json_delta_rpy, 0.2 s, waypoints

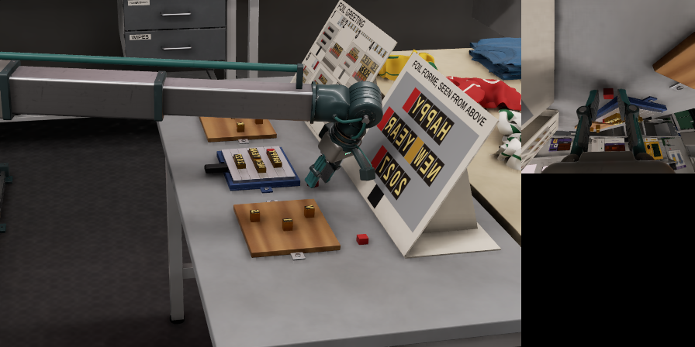R 971 -121 28, -24 44 -87, -88 -48 0, 31. Base. Camera 482 -1742 808, 20 89 -42, 98 -21 2

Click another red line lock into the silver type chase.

{"arm": {"position": {"x": 0.0, "y": 0.0, "z": -6.0}, "grip": 0.07}, "base": {"forward": 0.0, "left": 0.1, "turn_left": 0.0}}
